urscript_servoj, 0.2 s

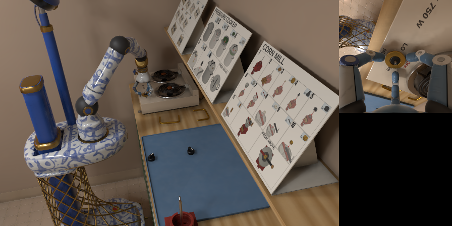R joints -8 35 49 104 -31 55 71, 376 322 85, 0 0 -100, 100 0 0, 51, tips 0 -34 134, 29 17 134, -29 16 134. Torso joints 551. Base. Camera 263 -1512 1034, 11 85 -52, 98 -18 -8
servoj([-0.1438, 0.6077, 0.8582, 1.8228, -0.5486, 0.9646, 1.2340])
rq_move(164)
set_thumb([0.000, -0.034, 0.134])
set_index([0.029, 0.017, 0.134])
set_middle([-0.029, 0.016, 0.134])
set_torso([0.551])
set_base([0.000, 0.000, 0.0000])

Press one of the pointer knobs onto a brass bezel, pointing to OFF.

servoj([-0.1001, 0.5845, 0.9087, 1.8148, -0.5362, 1.0077, 1.2211])
rq_move(163)
set_index([0.030, 0.016, 0.135])
set_middle([-0.030, 0.016, 0.135])
set_torso([0.550])
set_base([0.000, 0.000, -0.0002])
